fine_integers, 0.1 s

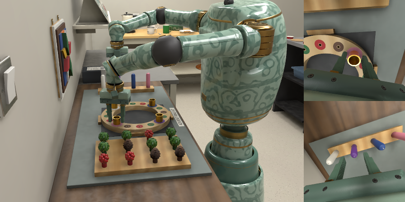R 502 -374 136, 0 0 -100, -100 8 0, 48. L 535 74 59, 0 0 -100, 96 -29 0, 40. Base. Camera 564 1165 557, -14 -92 -36, -99 16 0
50241,-37402,13642,-21272,23116,5,4831,53497,7402,5852,25196,18756,15,3962,0,0,0

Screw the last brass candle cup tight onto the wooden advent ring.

50238,-37393,13647,-21273,23115,4,4831,53474,7387,5848,24782,19313,-15,3962,-6,-11,-1
